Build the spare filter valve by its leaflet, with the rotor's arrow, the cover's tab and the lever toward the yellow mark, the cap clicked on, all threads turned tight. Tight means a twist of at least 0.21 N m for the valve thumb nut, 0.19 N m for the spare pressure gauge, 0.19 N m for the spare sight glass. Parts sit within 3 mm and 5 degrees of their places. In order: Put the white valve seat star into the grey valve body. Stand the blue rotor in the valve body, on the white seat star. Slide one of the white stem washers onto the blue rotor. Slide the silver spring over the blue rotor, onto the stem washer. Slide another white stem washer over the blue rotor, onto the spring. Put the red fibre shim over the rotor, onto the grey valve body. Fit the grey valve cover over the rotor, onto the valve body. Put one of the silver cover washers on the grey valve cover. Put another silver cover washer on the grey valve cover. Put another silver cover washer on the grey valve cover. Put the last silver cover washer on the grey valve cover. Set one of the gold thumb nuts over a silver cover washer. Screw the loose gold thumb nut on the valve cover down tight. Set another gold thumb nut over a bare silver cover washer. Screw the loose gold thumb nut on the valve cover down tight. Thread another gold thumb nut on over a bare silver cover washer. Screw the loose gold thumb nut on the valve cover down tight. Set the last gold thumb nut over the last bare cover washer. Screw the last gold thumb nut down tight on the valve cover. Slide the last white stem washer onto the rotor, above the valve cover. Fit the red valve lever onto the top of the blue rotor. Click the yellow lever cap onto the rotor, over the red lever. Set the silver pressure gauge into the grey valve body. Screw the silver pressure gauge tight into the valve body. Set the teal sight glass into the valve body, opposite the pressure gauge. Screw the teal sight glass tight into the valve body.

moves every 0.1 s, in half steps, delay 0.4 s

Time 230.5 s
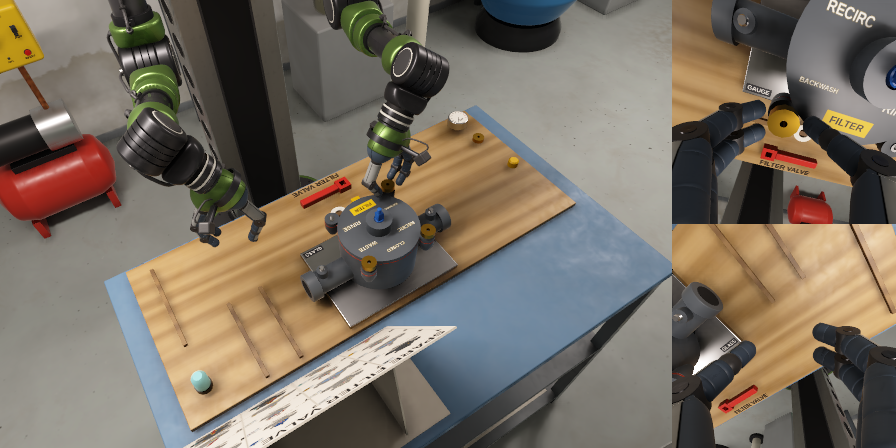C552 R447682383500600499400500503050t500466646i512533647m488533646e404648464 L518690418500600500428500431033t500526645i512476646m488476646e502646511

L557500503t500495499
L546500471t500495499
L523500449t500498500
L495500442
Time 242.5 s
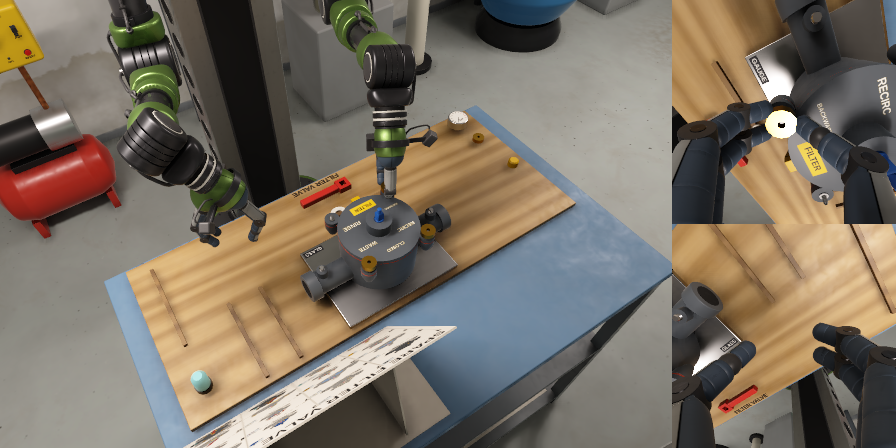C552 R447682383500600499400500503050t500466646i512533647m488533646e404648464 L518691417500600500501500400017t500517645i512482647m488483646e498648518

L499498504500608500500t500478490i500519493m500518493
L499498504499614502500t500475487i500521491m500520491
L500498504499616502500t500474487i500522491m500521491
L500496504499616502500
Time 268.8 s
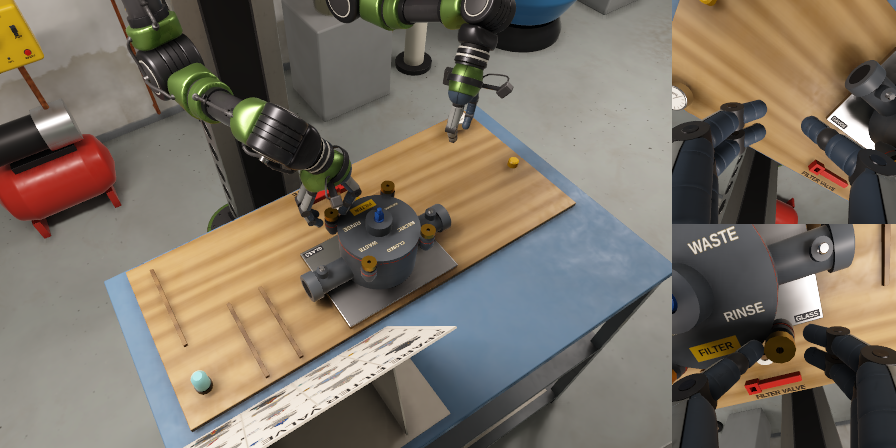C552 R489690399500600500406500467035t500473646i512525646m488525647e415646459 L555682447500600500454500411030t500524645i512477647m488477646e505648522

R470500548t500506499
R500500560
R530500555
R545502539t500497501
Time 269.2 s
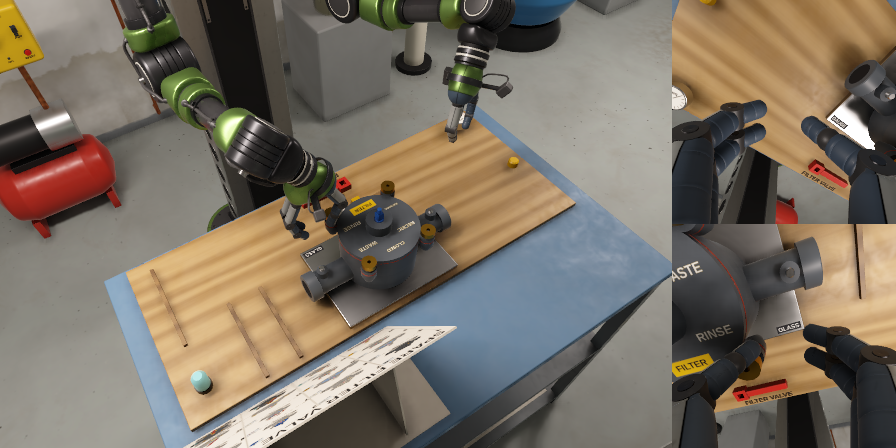C552 R482689394501600500405501468036t500472646i512525646m488525647e414646457 L555682447500600500454500411030t500524645i512477647m488477646e504648523

R555502509t500495501
R554500478t500493501
R528498457
R495498448t500497500 L497498501
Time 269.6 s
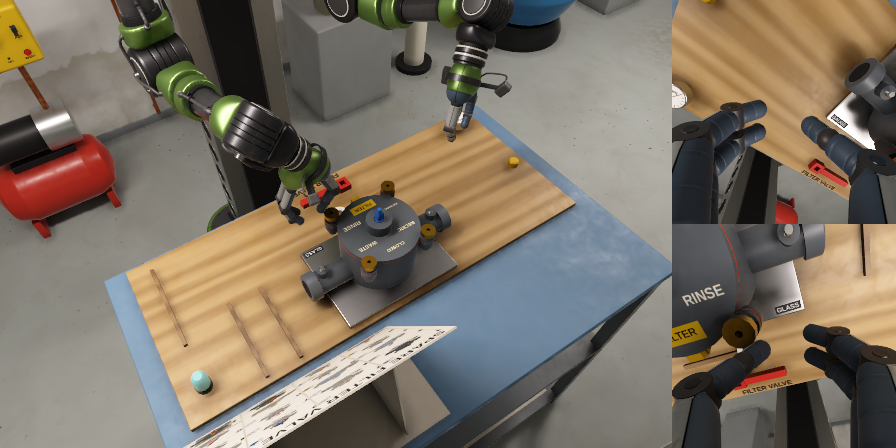C552 R481690403500600500405501467028t500480644i512525646m488525647e410648463 L554682447500600500454500411030t500524645i512477647m488477646e504648523

R467498454t500499500
R452498468t500501500
R446498496t500504500
R445500523t500506499
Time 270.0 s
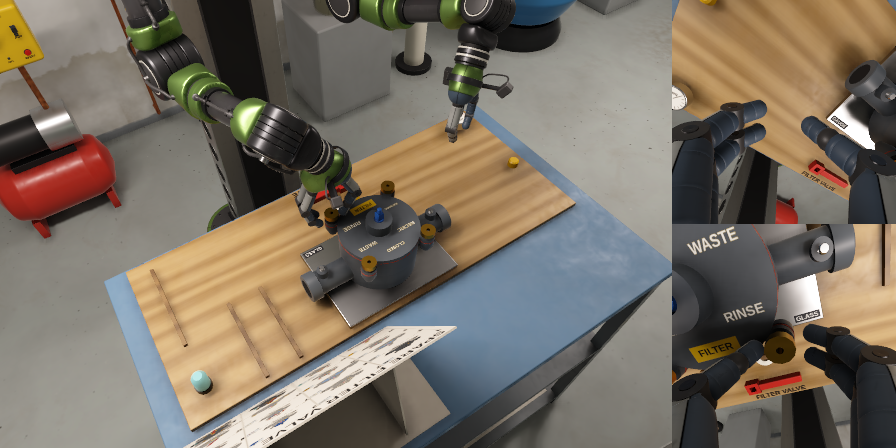C552 R489690399500600500406500467035t500473645i512525646m488525647e415646459 L555682447500600500454500411030t500524645i512477647m488477646e505648522

R468502548t500506499
R497502561
R529500557
R546500542t500497501
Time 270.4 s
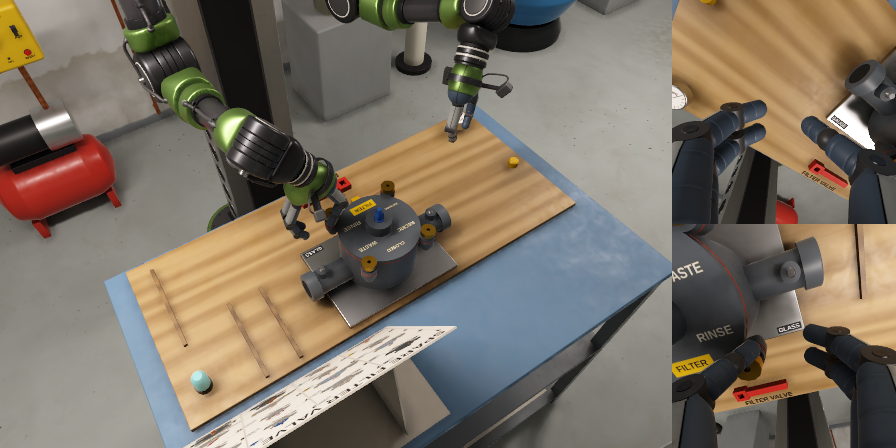C552 R482690394501600500405501468037t500471646i512525646m488525647e414646457 L555682447500600500454500411030t500524645i512477647m488477646e504648523

R556500510t500495501
R553500480t500493502
R528500457
R497500447t500496501
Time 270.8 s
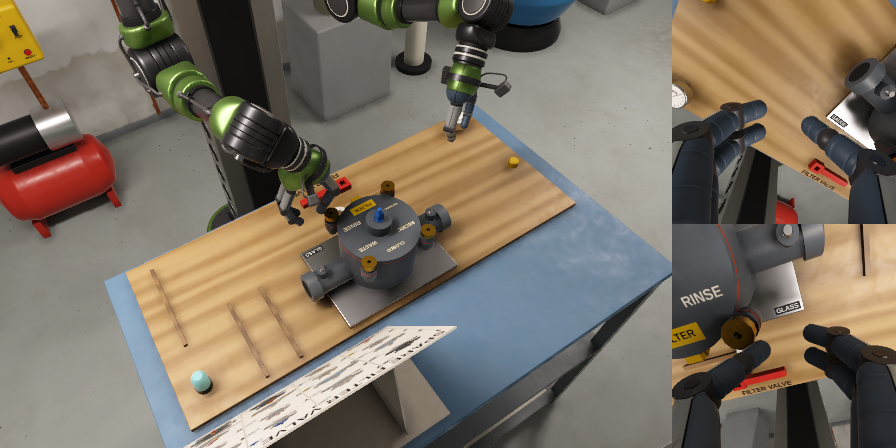C552 R481690403500600500405501467028t500480644i512525646m488525647e410648463 L554682447500600500454500411030t500524645i512477647m488477646e504648523

R468498455t500499500
R452498468t500502499
R445498497
R445498523t500506499
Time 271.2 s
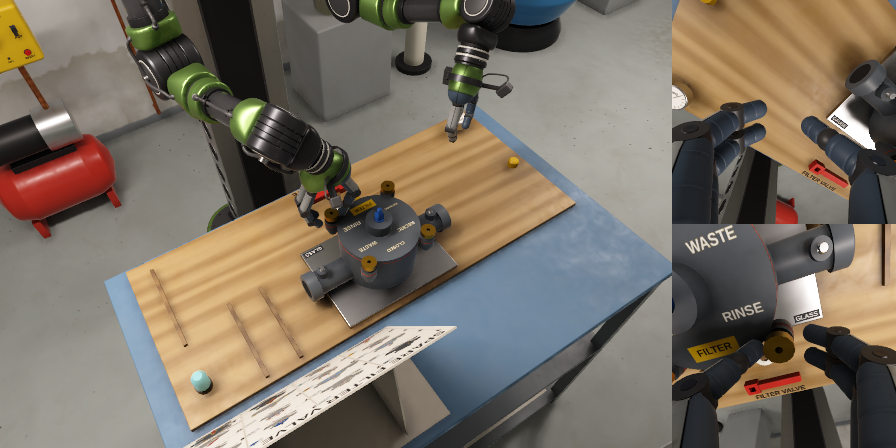C552 R489690399500600500406500467035t500473646i512525646m488525647e415646459 L555682447500600500454500411030t500524645i512477647m488477646e505648522

R468500548t500505499
R500500560t500502500
R530500555
R546502540t500497501
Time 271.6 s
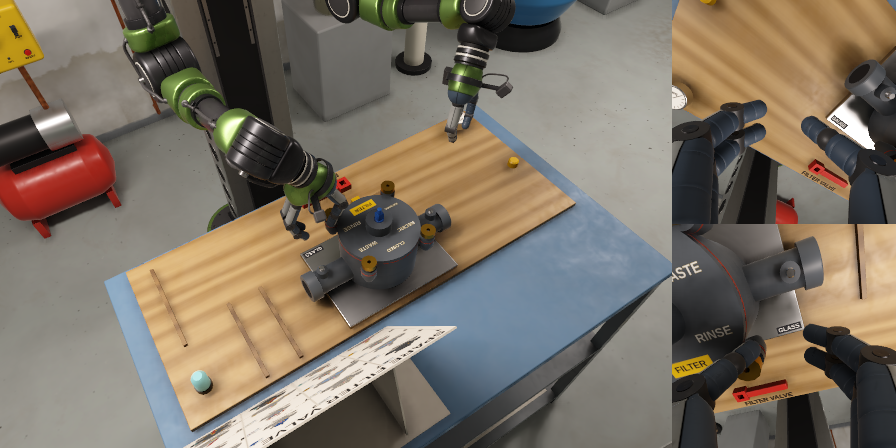C552 R482690394501600500405501468036t500472646i512525646m488525647e414646457 L555682447500600500454500411030t500524645i512477647m488477646e504648523

R556502510t500495501
R558502484t500493501
R541500478t500495501
hold
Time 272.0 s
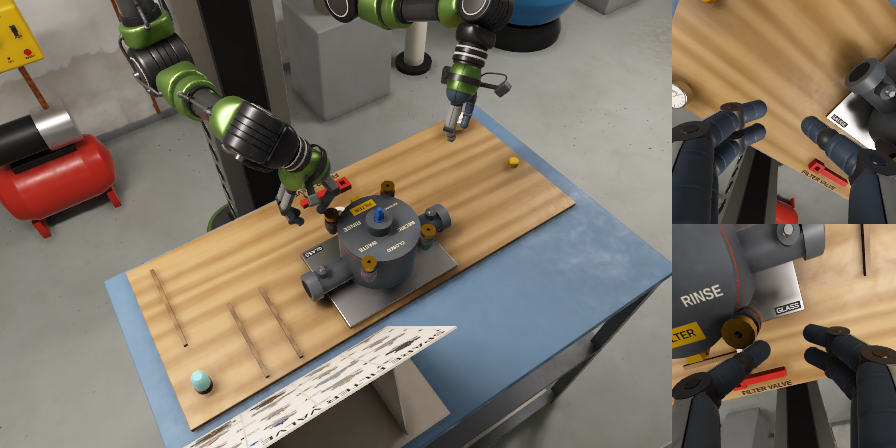C552 R481690403500600500405501467028t500480644i512525646m488525647e410648463 L554682447500600500454500411030t500524645i512477647m488477646e504648523

R501498498498500499500t500500501
R497496503t500501500
hold
R496498499
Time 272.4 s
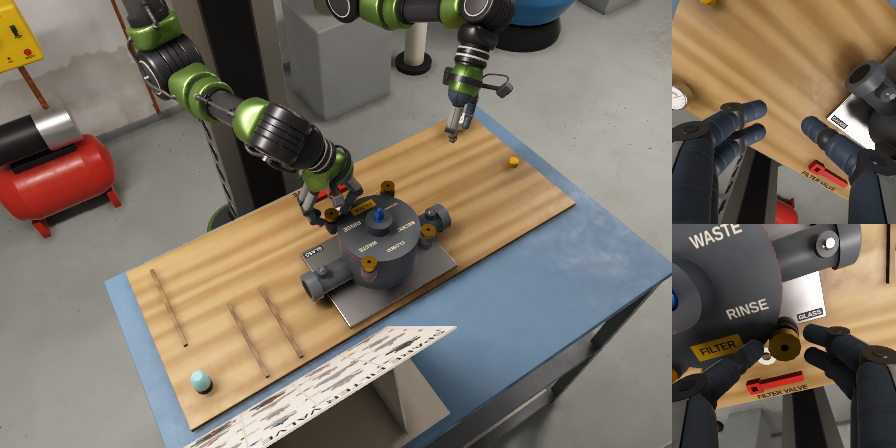C552 R491691401500600501406500467035t500473645i512525646m488525647e415646459 L555682447500600500454500411030t500524645i512477647m488477646e505648522

R488498480
R477496461
R461496457
R451498467
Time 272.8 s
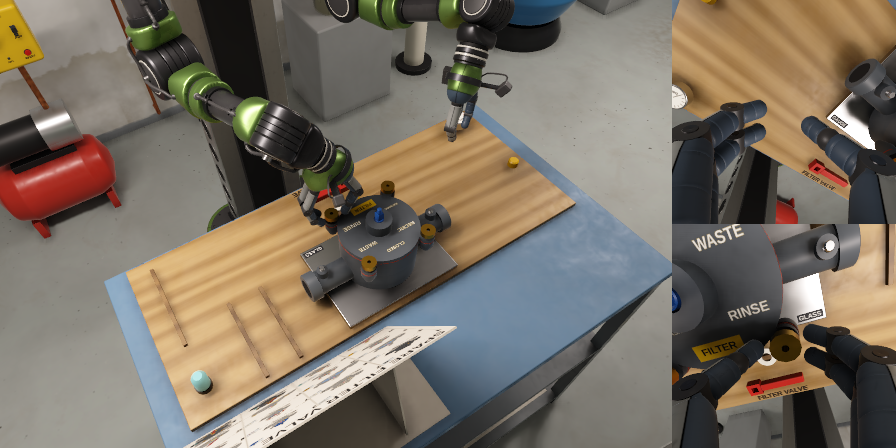C552 R490690401500600500406500467034t500474646i512525646m488525647e416646459 L555682447500600500454500411030t500524645i512477647m488477646e504648523

R444500495
R445500523t500505499
R468500548t500505499
R497500561t500502499
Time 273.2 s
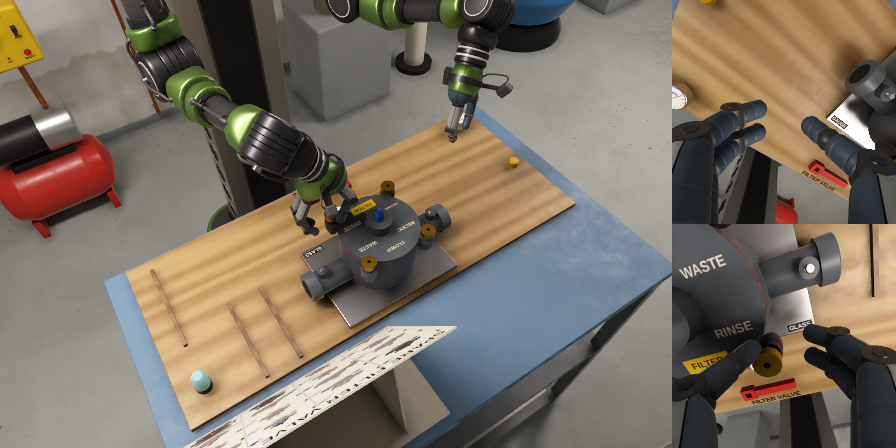C552 R486690395501600500406500467038t500470646i512525646m488525647e416646457 L555682447500600500454500411030t500524645i512477647m488477646e504648523

R528500554
R546502540
R555502509t500496501
R551500480t500495502
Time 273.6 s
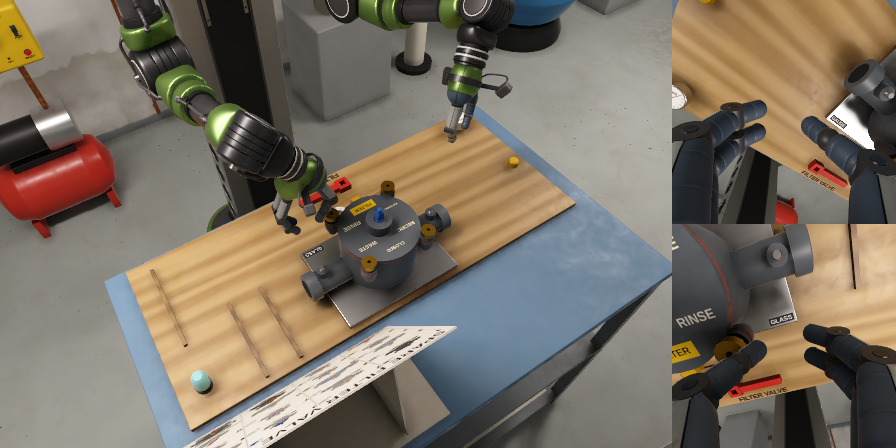C552 R479690398501600500405500468032t500476645i512525646m488525647e411647461 L555682447500600500454500411030t500524645i512477647m488477646e504648523

R526498457t500496501
R495498448t500498501
R467498454t500499500
R452498468t500501500
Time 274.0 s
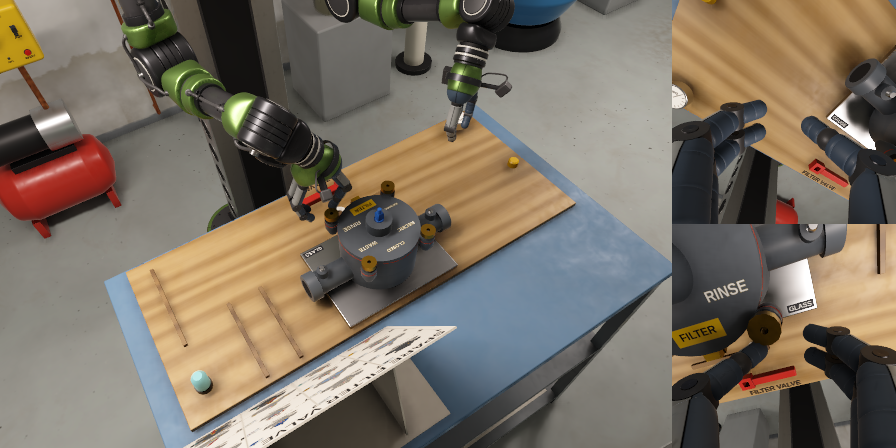C552 R487690404500600500406500467032t500476645i512525646m488525647e412647463 L555682447500600500454500411030t500524645i512477647m488477646e504648522

R444500495t500504499
R445500523t500506499
R468500548t500506499
R500500560
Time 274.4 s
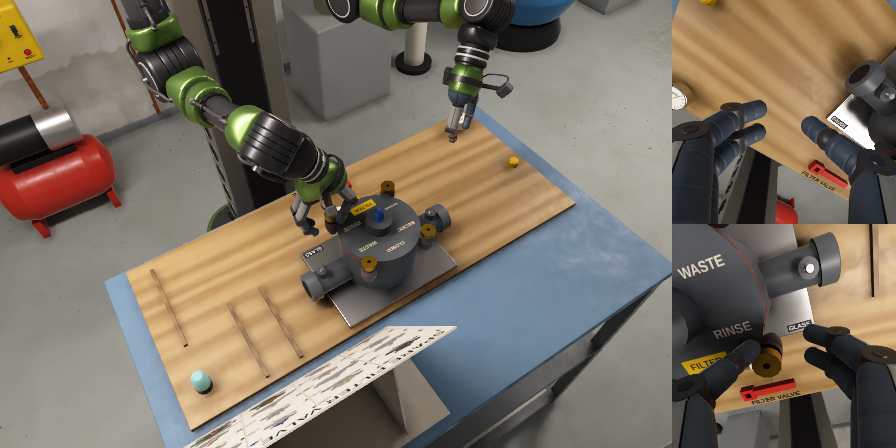C552 R486690395500600500406500467039t500469646i512525646m488525647e416646457 L555682447500600500454500411030t500524645i512477647m488477646e504648523

R530500555
R545500539t500497501
R555500509t500494501
R553500480t500493501
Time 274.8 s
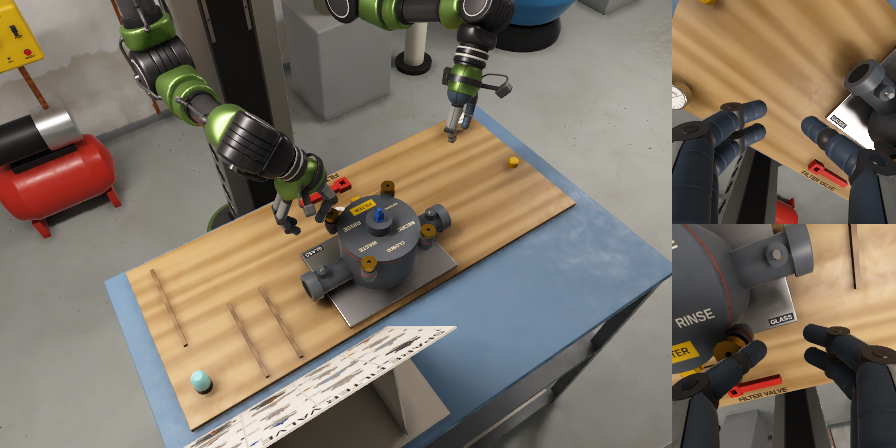C552 R479690398501600500405500468031t500477645i512525646m488525647e411647461 L555682447500600500454500411030t500524645i512477647m488477646e504648523

R528500457t500495501
R497498449t500497501
R467498454t500500501
R452498468t500502500
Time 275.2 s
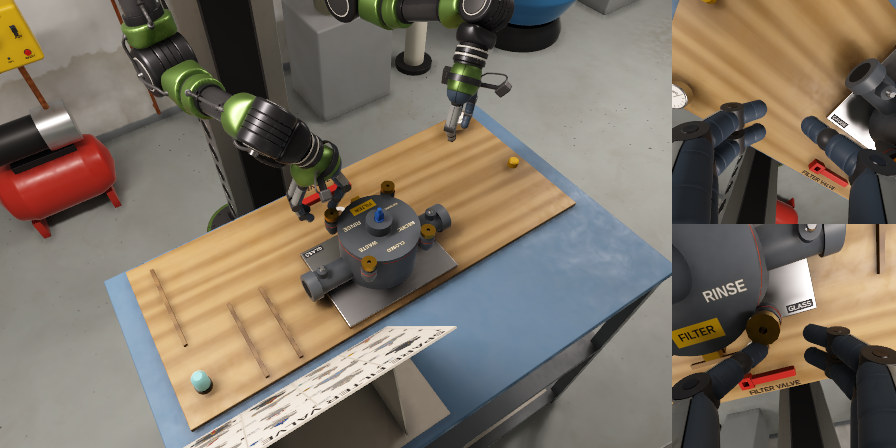C552 R485690404500600500406500467031t500477645i512525646m488525647e412647463 L555682447500600500454500411030t500524645i512477647m488477646e504648522

R444500495t500504499
R445500523t500506498
R467500549t500506498
R496500563
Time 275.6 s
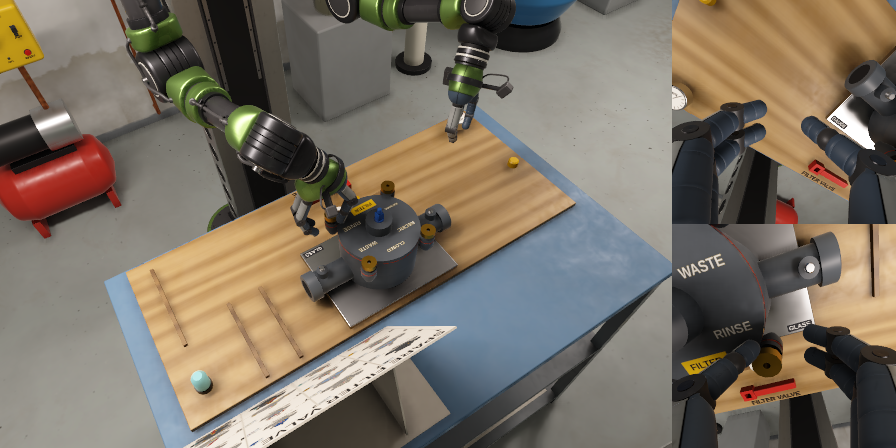C552 R487690396500600500406500467038t500470646i512525646m488525647e416646457 L555682447500600500454500411030t500524645i512477647m488477646e504648523

R528500559
R548500543t500498501
R557500508t500497501
R554500478
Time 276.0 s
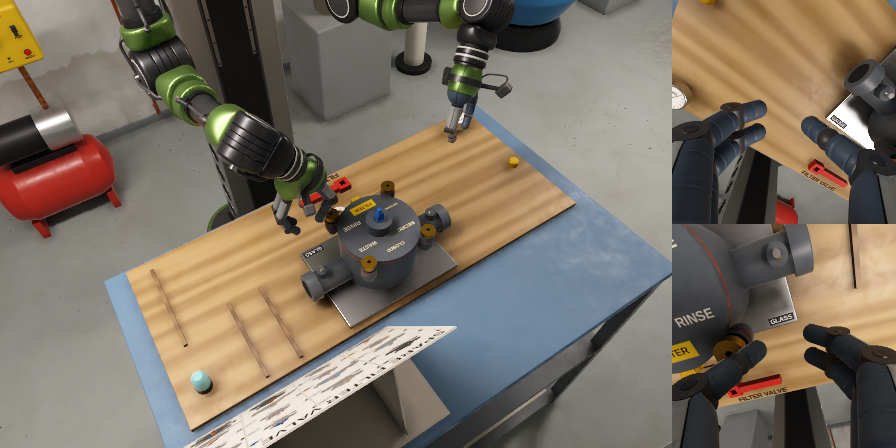C552 R479690398501600500405500468032t500476644i512525646m488525647e411647461 L555682447500600500454500411030t500524645i512477647m488477646e504648523

R536498476
hold
hold
hold
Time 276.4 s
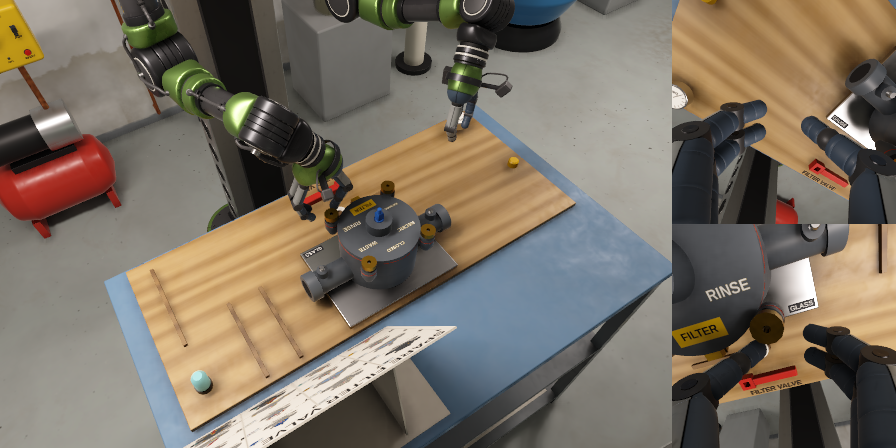C552 R487690404500600499406500467033t500475645i512525646m488525647e412647463 L555682447500600500454500411030t500524645i512477647m488477646e505648523

hold
R489500478
R476500458
R461500452
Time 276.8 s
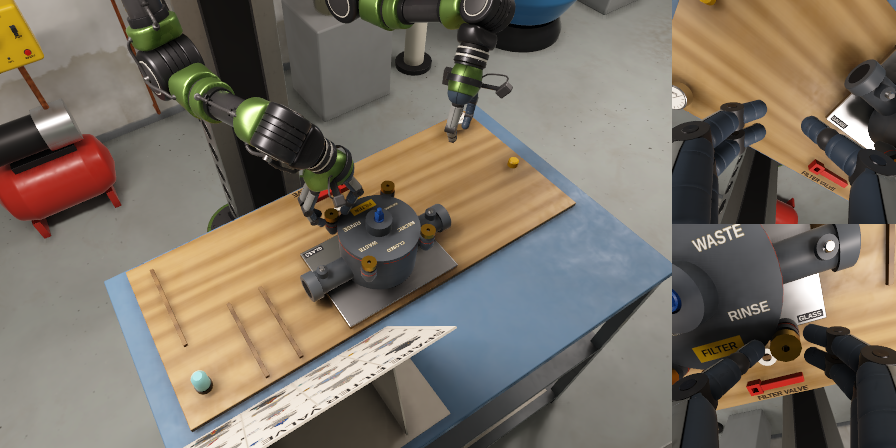C552 R490690401500600500406500467034t500474645i512525646m488525647e416646459 L555682447500600500454500411030t500524645i512477647m488477646e504648523

R451500465
R442500494
R443500524t500505499
R465500550
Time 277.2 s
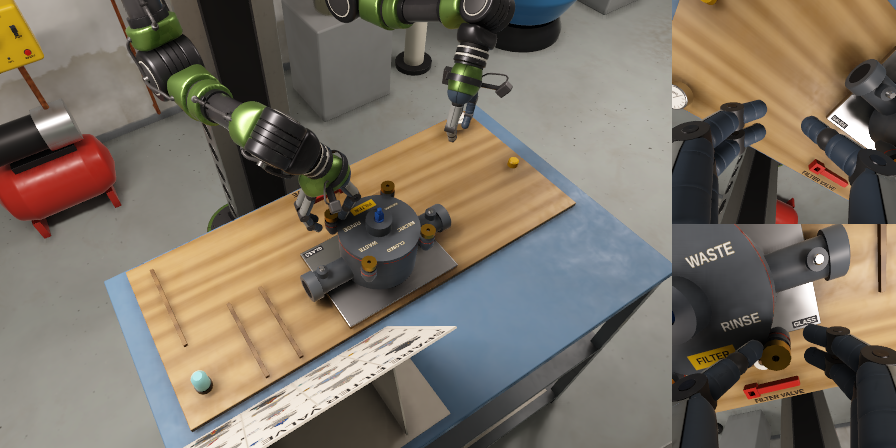C552 R488690397501600500406500467036t500472646i512525646m488525647e416646457 L555682447500600500454500411030t500524645i512477647m488477646e504648523

R496500563
R529500557
R548500541t500498501
R557500508t500498501
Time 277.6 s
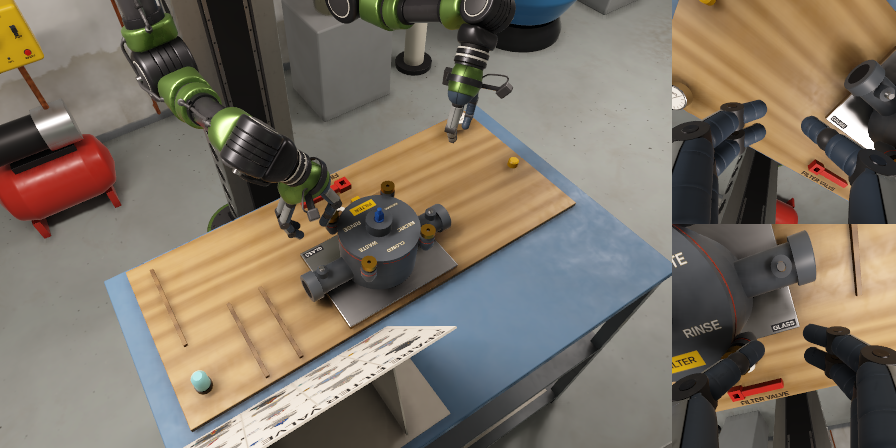C552 R479690396501600500405501468033t500475645i512525646m488525647e413647459 L555682446500600500454500411030t500524645i512477647m488477646e504648523

R554500478
R536498476
Rt500499500
hold
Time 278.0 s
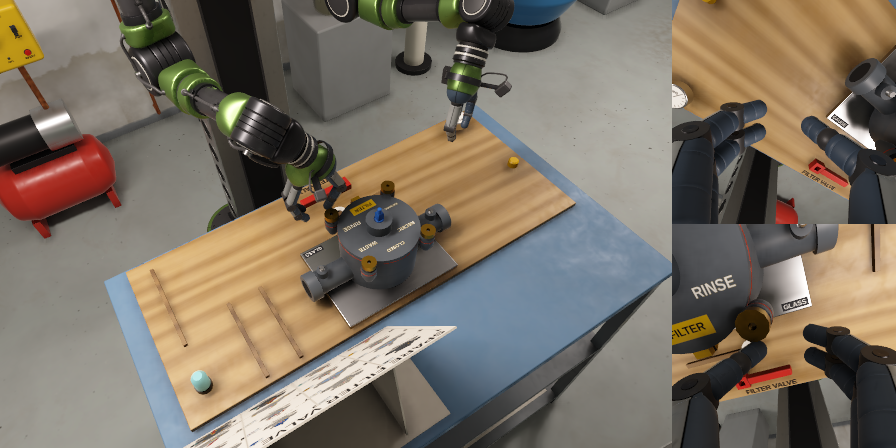C552 R484690405500600499406500467032t500476645i512525646m488525647e410648464 L555682447500600500454500411030t500524645i512477647m488477646e504648523

hold
hold
R489500478
R476500458
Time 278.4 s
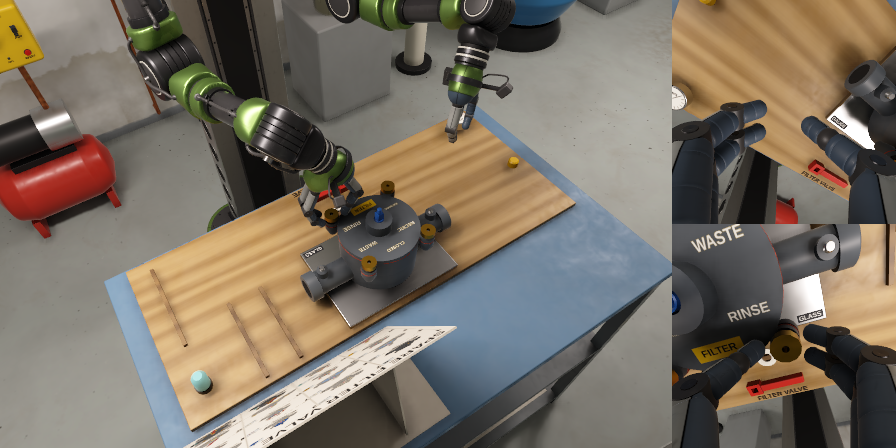C552 R490691401500600500406500467034t500474646i512525646m488525647e416646459 L555682446500600500454500411030t500524645i512477647m488477646e504648523

R461500452
R450500465
R442500494t500504499
R441500524
